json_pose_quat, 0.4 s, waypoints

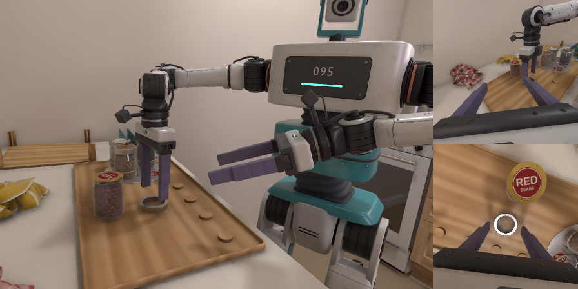R 418 -300 58, 0 0 -100, -22 -98 0, 87. L 436 -80 175, 47 -81 -34, -86 -50 0, 104. Base. Camera 854 227 348, -77 -59 -24, -62 79 6
{"right": {"position": [0.418, -0.300, 0.058], "rotation": [0.000, -0.994, 0.112, 0.000], "gripper": 0.087}, "left": {"position": [0.436, -0.080, 0.175], "rotation": [0.286, 0.710, -0.408, 0.497], "gripper": 0.104}, "base": [0.000, 0.000, 0.000]}

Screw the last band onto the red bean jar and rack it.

{"right": {"position": [0.418, -0.300, 0.021], "rotation": [0.000, -0.994, 0.113, 0.000]}}
